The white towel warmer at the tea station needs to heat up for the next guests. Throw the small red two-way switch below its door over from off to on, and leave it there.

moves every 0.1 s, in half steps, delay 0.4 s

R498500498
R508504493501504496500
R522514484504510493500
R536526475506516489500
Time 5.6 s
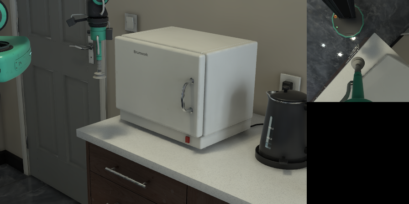C519 R455616662501600500498500600040e408487639

R550536467508522483500
R559542463508526479500
R563544462509524477500
R565546463507524477500
R565546461507524475500
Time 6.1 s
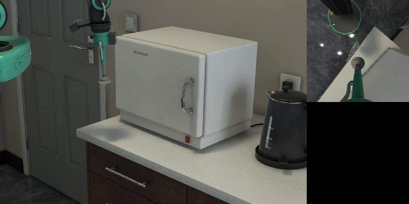C519 R463622658509600504510495599040e413489638

R563546460507522475500
R563546462507520477500
R563546462509520477500
R567548461509520475500
R571552462507518475500
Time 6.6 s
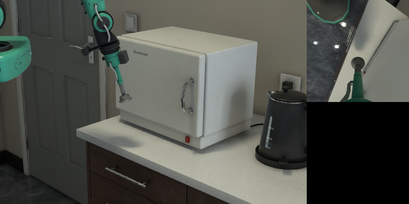C519 R481635648530595507530484594040e426498635

R573554464507516475500
R572554468507516475500
R573556472509514475500
R570554478509512477500
R562550486506508481500
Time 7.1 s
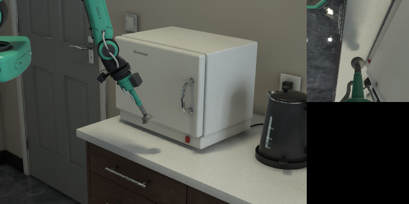C519 R501649639551586507541469586040e441515631

R552542495505504485500
R538532504502502490500
R523520509501500494500
R509508506
hold
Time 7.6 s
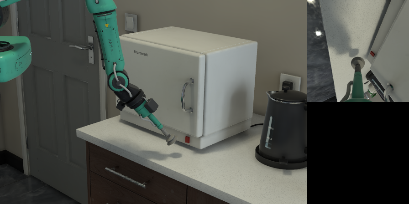C519 R519664634566575507542455579040e451536628

hold
hold
hold
R496498497
hold
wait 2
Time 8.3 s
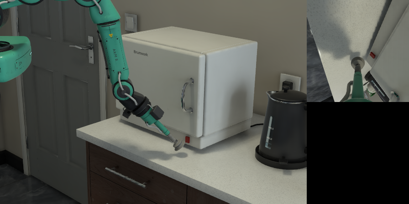C519 R522666636568573508541454579040e452540628

R505500515
R513504533
R517508534
R517508528
R512504523
R506500520
R502498519
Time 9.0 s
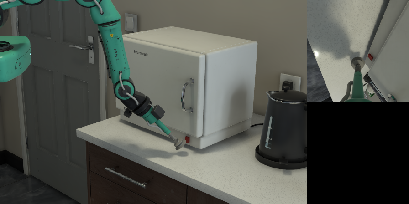C519 R524667640567573508541454579040e452542632

R501496523
R502496519
R504492511
R497490493
R486488479
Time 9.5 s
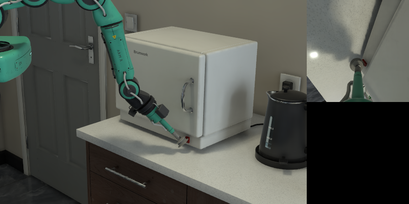C519 R526669646567574507542454578040e452544636

R459478471
R432468474
R423450478
R419438479
R423432480
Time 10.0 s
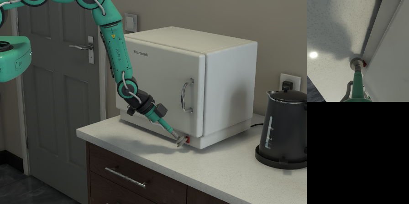C519 R524668645567573508541454579040e451540634

R430438481
R448452487
R467468491
R485484495
hold
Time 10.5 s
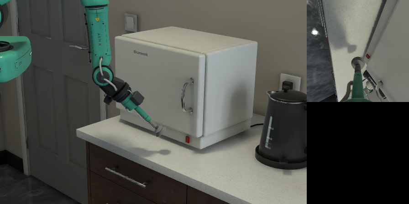C519 R503652639568573508541454579040e443522631

R499498496
hold
R498498498
hold
hold
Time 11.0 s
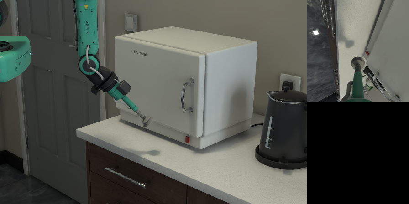C519 R497647637568573508541454579040e440517630

hold
hold
hold
hold
hold
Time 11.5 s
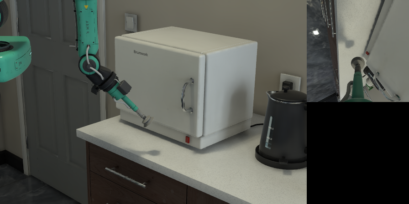C519 R497646637568573508541454579040e440517630

hold
hold
hold
hold
hold
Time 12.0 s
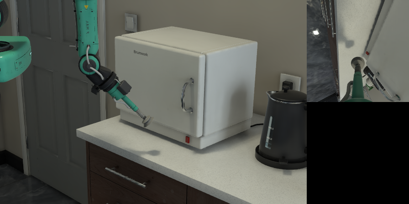C519 R497646637567573508541454579040e440517630

done
